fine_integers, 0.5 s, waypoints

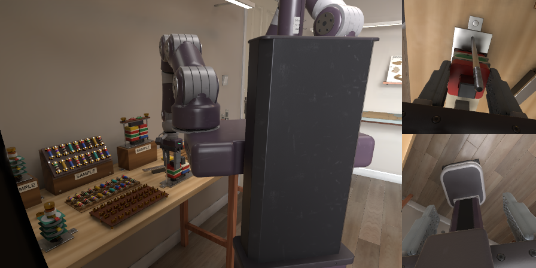R 335 -102 303, 0 0 -100, 0 -100 0, 94. L 441 249 84, 0 0 -100, 71 71 0, 51. Base. Camera -599 272 498, 96 -14 -26, -15 -99 0
33533,-10207,30286,31407,2,-29,9400,44080,24860,8422,12037,29002,-9,5119,0,0,0

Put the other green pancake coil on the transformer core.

33529,-10206,30289,31405,2,-23,9400,44094,24815,8624,12039,29009,-22,6419,-5,-4,1
